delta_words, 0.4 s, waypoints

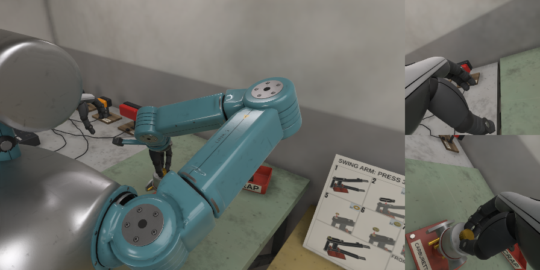R -115 485 696, 0 100 0, 17 0 99, 15, tips 14 31 124, 22 62 125, 4 61 125. L -347 417 870, 30 95 14, -17 19 -97, 70, tips 16 -4 124, 22 -89 125, 4 -89 125. Base. Camera 1460, 0 47 88, 100 -1 0

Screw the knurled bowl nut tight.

R left 1 down 1 away 2 cw 51 close 15t505518494i499487495m500494498 L right 0 tipaway 0t500501500i500500500m500500500 B500500500
